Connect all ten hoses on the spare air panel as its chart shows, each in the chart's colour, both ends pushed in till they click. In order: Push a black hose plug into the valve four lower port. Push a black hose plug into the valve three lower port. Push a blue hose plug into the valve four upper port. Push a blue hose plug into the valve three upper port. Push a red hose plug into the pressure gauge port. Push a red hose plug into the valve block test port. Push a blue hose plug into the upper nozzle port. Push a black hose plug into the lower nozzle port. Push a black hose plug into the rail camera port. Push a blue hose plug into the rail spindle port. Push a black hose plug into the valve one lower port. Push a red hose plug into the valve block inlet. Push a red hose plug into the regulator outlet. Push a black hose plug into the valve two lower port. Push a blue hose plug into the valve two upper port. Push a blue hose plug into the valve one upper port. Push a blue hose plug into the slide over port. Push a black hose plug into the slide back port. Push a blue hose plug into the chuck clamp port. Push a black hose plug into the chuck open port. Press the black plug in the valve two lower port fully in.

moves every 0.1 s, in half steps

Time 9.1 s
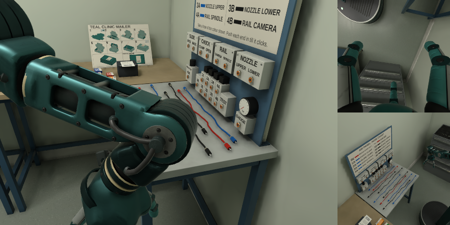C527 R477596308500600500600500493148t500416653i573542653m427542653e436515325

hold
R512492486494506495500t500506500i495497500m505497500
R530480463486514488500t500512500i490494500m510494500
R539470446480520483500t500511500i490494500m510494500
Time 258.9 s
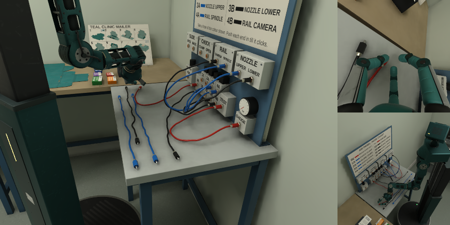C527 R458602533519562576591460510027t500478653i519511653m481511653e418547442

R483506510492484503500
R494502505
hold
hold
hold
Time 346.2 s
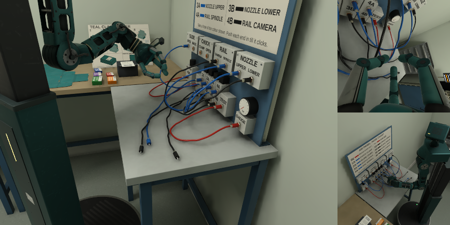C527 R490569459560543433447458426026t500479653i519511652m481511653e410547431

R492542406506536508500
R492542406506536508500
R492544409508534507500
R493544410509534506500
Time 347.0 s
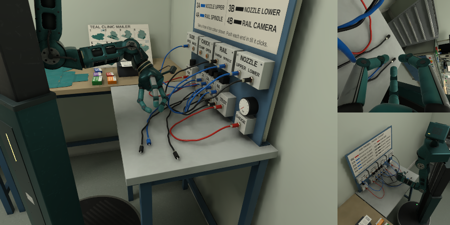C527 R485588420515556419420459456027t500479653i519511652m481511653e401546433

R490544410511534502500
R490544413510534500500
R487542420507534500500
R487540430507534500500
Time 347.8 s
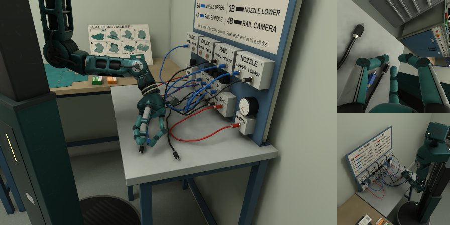C527 R478603395485564425409462485027t500479653i519511652m481511653e406547441

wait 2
R501500502500500500500
hold
R498500501500498500500
R493506508500488500500
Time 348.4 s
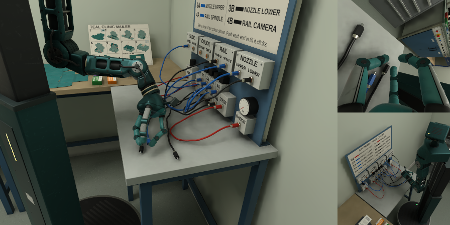C527 R479603395486564425409462485027t500479653i519511652m481511653e406547441

R488512514500476500500
R484516519500470500500
R484516519500470500500
R491522512500482500500
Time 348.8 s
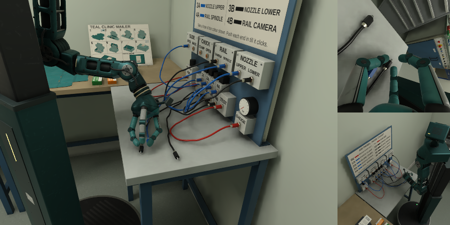C527 R476605398500564423413462468027t500479653i519511652m481511653e397545442

R497526502t500503500i498499500m503498500
R502520499500498500500t500505500i496498500m505497500
R502512499t500505500
R500506500t500504500i496498500m504498500
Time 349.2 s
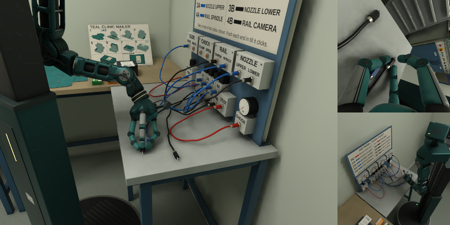C527 R476609398503564423415462465018t500483653i516509652m485509653e397545442

R498504501t500504498i496498498m504497498
R498506501t500508496i490494495m511494494
Rt500512493i485491491m516491490
R500506500i488493493
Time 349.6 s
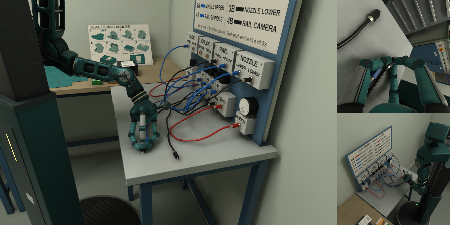C527 R476610398503564423414462465007t500486651i506503648m488507651e397545442

R500508500t500514492i490494493m518489488
Rt500523485i483490485m529483477
R498510501t500529480i476486477m535480468
hold
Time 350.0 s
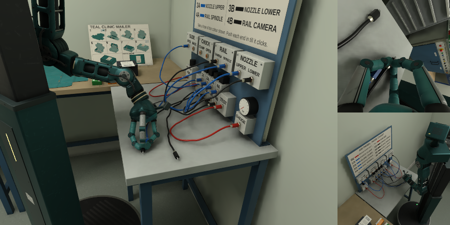C527 R476610398503564423414462465001t500488650i502501644m489506650e397545442

Ri478487479
Rt500527482
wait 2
R498508501
R498504501
R500494503
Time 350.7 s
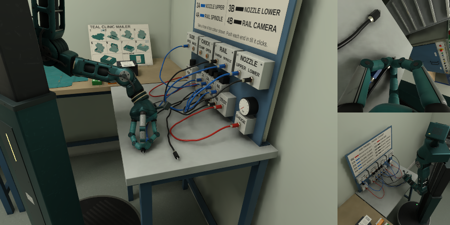C527 R476610398503564423415462465000t500489650i501501644m489506650e397545442

R498478507501500502500
R499456518502492509500t500524484i481489483m532481472
R498442534504484515500t500519489i487492490m526485480
R497434552503478520500i487492489
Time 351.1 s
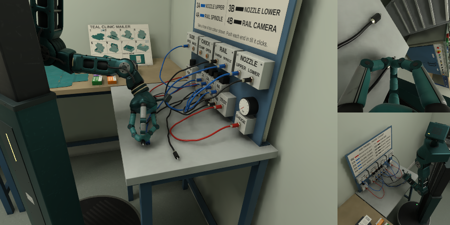C527 R476602402504565424419458460000t500489650i500500644m490506651e395545441

R493430568501476522500t500522486i483490485m530483475
R494434579501474522500t500525483i480489481m533481470
R495438584501474522500t500527482i479488479m534480468
R494444589500472517500
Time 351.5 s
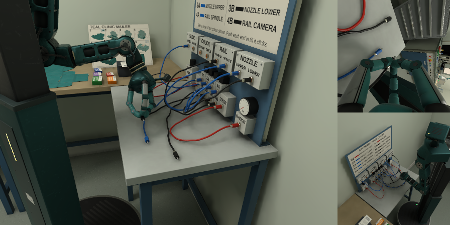C527 R475589418508567426435447445000t500489650i500500644m490506651e395544435

R494450592499472516500t500526482
R491456594500472513500
R489460596500472510500
R490462597500470507500
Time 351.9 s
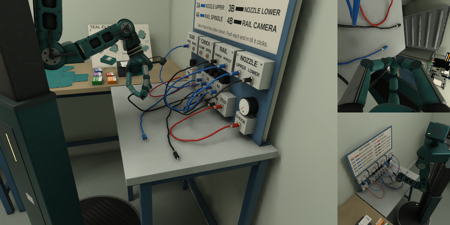C527 R473579437518568428453442434000t500489650i500500644m490506651e402546431

R490464597504468505500
R490468600504468502500
R490470600506468501500
R493470600506466498500
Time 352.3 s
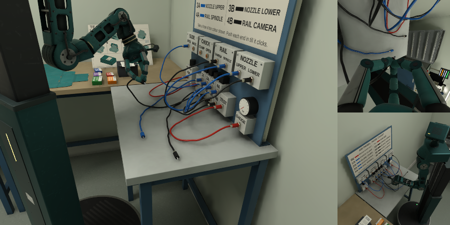C527 R471572458533569436471443423000t500489650i500500644m490506651e410547433

R496470601508464497500
R502470599508464497500
R510470597509466496500
R524472595511466494500
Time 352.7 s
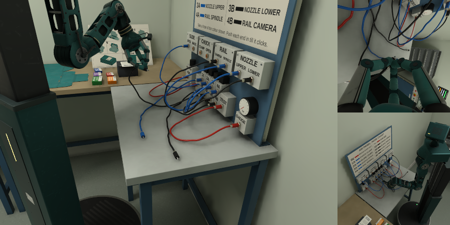C527 R472566479550571450490448415000t500489650i500500644m490506651e416547441

R537472590511464494500t500523485i482490483m531482472
R555474576511464494500t500520488i485491487m528483476
R569476568511464494500t500519489i487492488m527484478
R575480564510466493500
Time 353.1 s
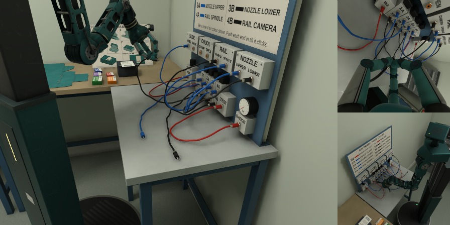C527 R483560497563572470511454412000t500489650i500500644m490506651e421546450

R576482565510466493500t500522486i483490485m530482474
R574486569510466493500t500525483i480489481m533481469
R571488572510466493500t500526482i479488479m534480467
R567492570510466493500
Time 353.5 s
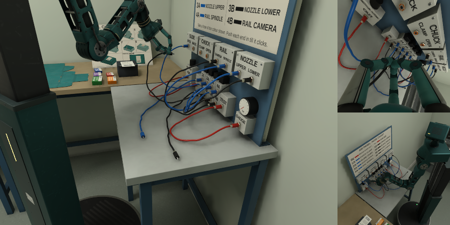C527 R499557511571569491530458414000t500489650i500500644m490506650e429545457

R565492566508466494500
R559492558508468494500
R553494550509470496500
R545498534508478497500
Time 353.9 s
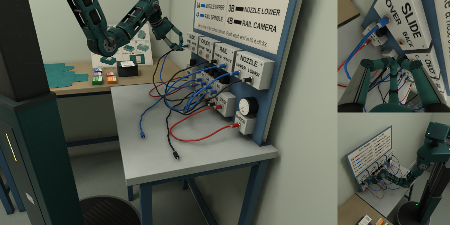C527 R512556525574566511547461421000t500489650i500500644m490506650e437542462

R538502521
R523502510502496499500t500524485i481489482m532481470
R509502506500498500500t500518490i487492489m527484479
R501500502t500517490i488493490m525485480
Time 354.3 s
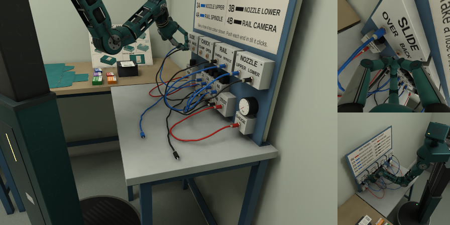C527 R517556528574566516551462422000t500489650i500500644m490506651e440540464

hold
Rt500519490i487493490m526485480
hold
R502500499
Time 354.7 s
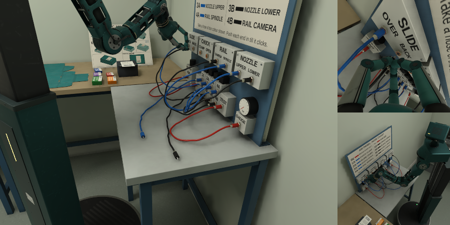C527 R517556528574566516551462423000t500489651i500500645m490506651e440540464

R508498501498504507500i487492489m527484479
R516496505497508512500
R519496506497508510500
R515498504
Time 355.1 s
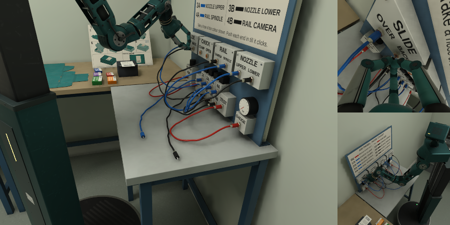C527 R520555528570570512549464421000t500489651i500500645m490506651e444538467

R512500503
R512498503t500518490i489493491m525485481
R516498505i488493490m526485480
R519498506t500521487i484491486m529483476
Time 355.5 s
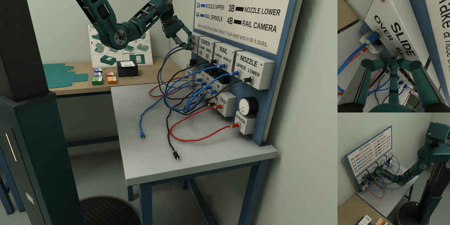C527 R521555529570571512550464421000t500489651i500500645m490506651e446537468

R519500506t500524485i481489483m532481472
Rt500527482i479488479m535479467
Rt500528481i478487477m536479465
hold
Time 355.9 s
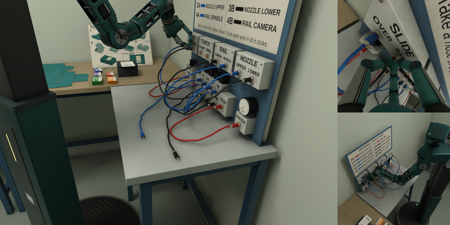C527 R522555529570571511550464421000t500489650i500500645m490506651e447536468

Rt500522487i482490484m529483476
R510500503t500508496i494496495m511493493
R506500501t500499500i501500500m499500500
Rt500499500i501501500
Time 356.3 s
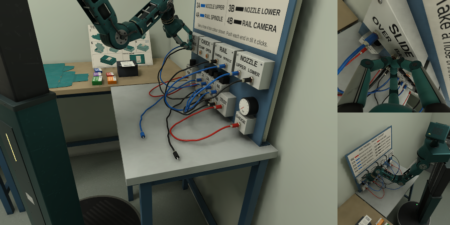C527 R522555529570570512549464421001t500487651i501500645m489507651e446536468

Rt500498500i502501500m498501500
R499502498t500494501i511506504m495503501
R493500498500500497500t500493501i514508506m494503501
R492504499503498488500t500494501i513507506
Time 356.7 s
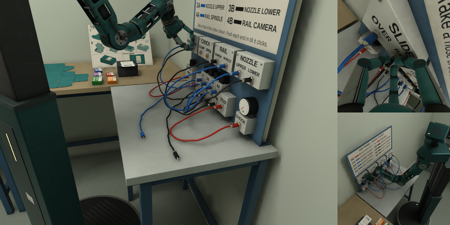C527 R522555529571569512549463421017t500481652i511506649m484509652e446537468

R494508499505494474500i508505503
R493510498508494467500i505503502
R492510496509494466500m499501500
R493510498509494466500
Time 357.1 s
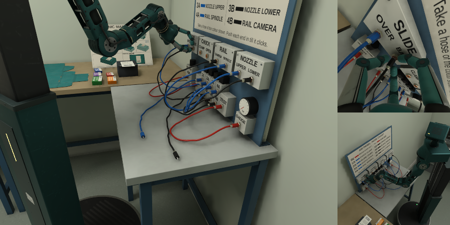C527 R521557529584550519543457421025t500479652i518510652m482510652e437542461

R493510498508494464500
R493510498508494464500
R493512498509494466500
R495512496509494466500
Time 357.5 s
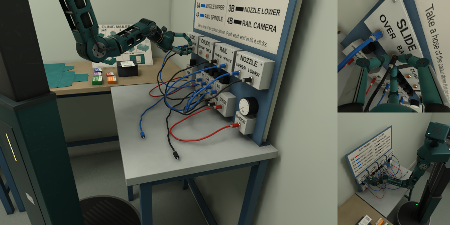C527 R520558528593527525535452419025t500479652i518510652m482511652e428545454

R495510496508494467500
R496506498506496478500
hold
hold
